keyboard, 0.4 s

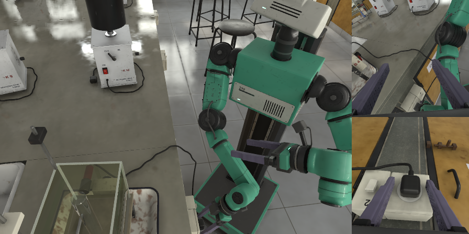R 108 964 403, -52 85 -7, 12 0 -99, 58. L 199 564 454, -72 43 55, 68 27 68, 80. Camera 1665, 0 70 72, 100 -1 0

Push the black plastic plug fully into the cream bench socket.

R> d26 r45 w3 z22
